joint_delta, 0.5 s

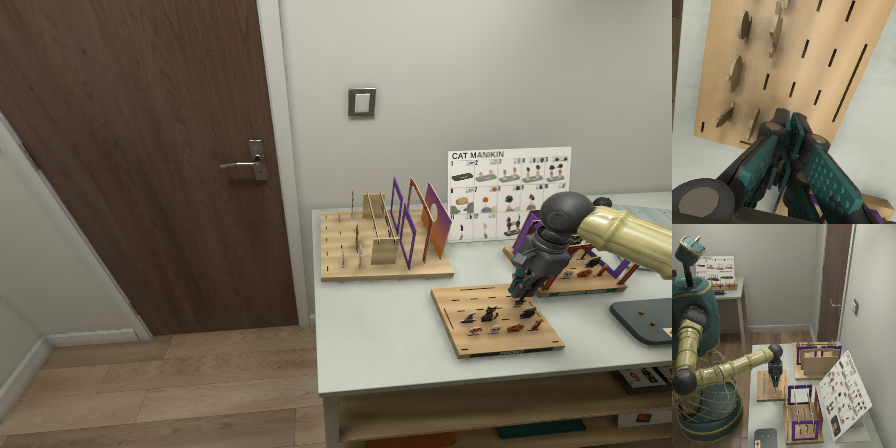R joints 143 92 34 119 -93 -88 -57, 535 -546 91, -1 0 -100, 100 -7 -1, 2. Torso joints 609. Base. Camera 135 -16 671, 78 -13 -61, -16 -99 0

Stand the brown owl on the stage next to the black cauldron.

R493498492498494514500498 B500500500
